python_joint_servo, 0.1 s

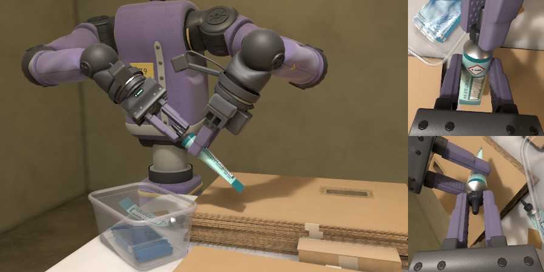R joints 77 5 -81 79 -90 45 -151, 371 187 185, 0 79 -62, 57 -51 -65, 15. L joints 47 61 -35 90 100 -88 -71, 370 227 160, 0 -56 -83, -100 0 0, 28. Torso joints 327. Camera 957 448 284, -93 -34 -17, -34 94 -2
right.servo_j([1.344, 0.090, -1.411, 1.383, -1.564, 0.780, -2.635])
right.gripper.move(0.015)
left.servo_j([0.823, 1.062, -0.616, 1.575, 1.754, -1.539, -1.237])
left.gripper.move(0.028)
torso.move(0.327)

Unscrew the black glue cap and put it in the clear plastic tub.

right.servo_j([1.351, 0.100, -1.407, 1.394, -1.558, 0.789, -2.641])
right.gripper.move(0.013)
left.servo_j([0.822, 1.063, -0.615, 1.576, 1.754, -1.539, -1.238])
left.gripper.move(0.025)
